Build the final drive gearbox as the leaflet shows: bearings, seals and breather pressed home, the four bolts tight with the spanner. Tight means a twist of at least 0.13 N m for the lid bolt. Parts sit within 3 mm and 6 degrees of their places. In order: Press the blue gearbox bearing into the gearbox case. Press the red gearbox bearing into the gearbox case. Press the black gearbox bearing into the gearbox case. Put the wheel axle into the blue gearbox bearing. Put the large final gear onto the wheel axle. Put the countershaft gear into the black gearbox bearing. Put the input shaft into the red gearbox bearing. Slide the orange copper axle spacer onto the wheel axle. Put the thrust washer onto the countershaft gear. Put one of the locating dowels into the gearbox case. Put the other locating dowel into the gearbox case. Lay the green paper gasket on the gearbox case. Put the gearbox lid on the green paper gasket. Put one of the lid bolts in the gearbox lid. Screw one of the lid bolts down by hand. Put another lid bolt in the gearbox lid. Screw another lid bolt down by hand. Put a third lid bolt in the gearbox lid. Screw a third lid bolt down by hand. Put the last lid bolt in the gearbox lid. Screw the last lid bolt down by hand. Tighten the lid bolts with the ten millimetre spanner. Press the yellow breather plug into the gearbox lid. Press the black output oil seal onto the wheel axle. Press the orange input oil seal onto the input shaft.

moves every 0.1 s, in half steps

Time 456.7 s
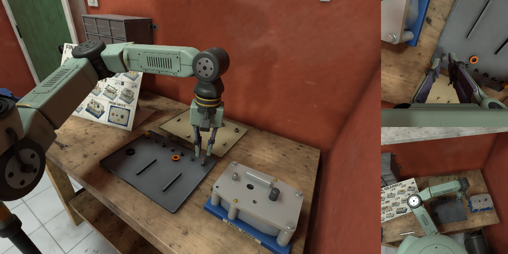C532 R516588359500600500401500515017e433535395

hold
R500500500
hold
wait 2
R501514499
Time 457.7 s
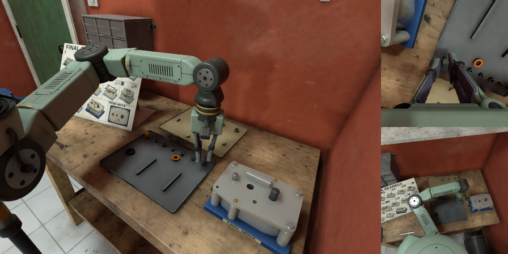C532 R516593359500600500401500515017e434538396

R500504500
hold
hold
R500500500500500500483
hold
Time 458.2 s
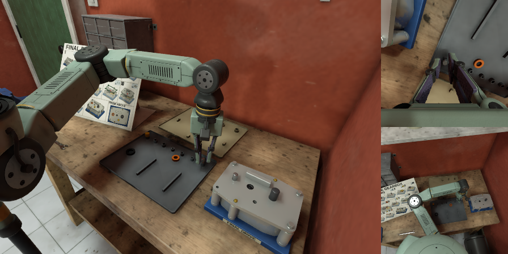C532 R516594359500600500401500515015e434538396

hold
hold
hold
hold
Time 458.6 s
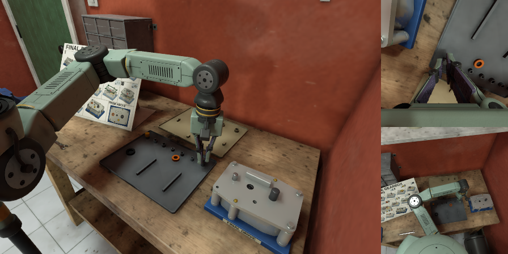C532 R516594359500600500401500515007e434538396

hold
hold
hold
hold
R500478500
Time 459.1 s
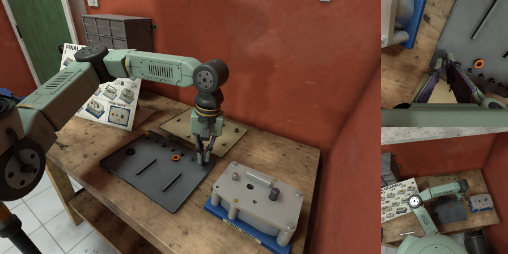C532 R516594359500600500401500515006e434538396

R499458499500498500500
R500456494500486500500
R502466490500470503500
R505474482500446503500
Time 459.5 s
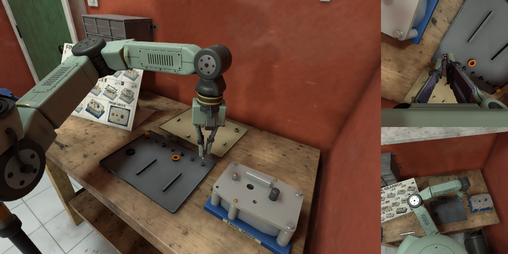C532 R516585358499600500400499498006e434533394

R505480473500424500500
R503486469500416500500e507470487
R503490469500414500500e511490495
R503494469500414500500e517502498
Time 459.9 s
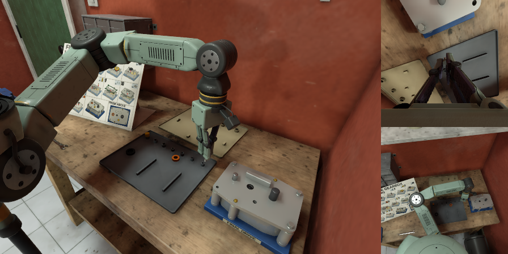C532 R517582351500600500422500438006e437527391

R505494470499414501500e517504498
R503492472497414500500e513492493
R503490472500412500500e516498496
R502488470500414500500e516494493
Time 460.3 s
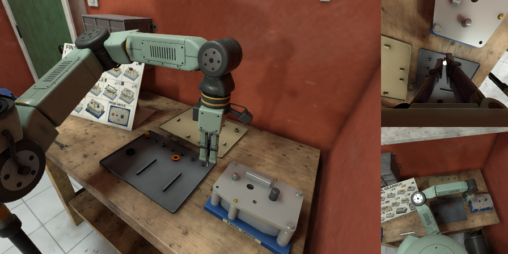C532 R518580344500600500476500403006e440527391

R502488470500412500500e518504496
R502486470500410500500e517494492
R503488469499410501500e521498493
R503486469499414501500e519492490
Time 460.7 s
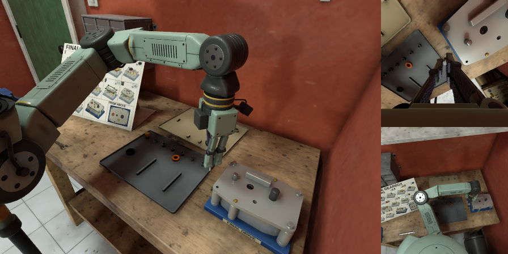C532 R519577338500600499541499409006e444526389

R505486470500414500500e521496491
R505484468500412500500e521490488
R506484466499414501500e524494488
R506484466499414501500e527498488
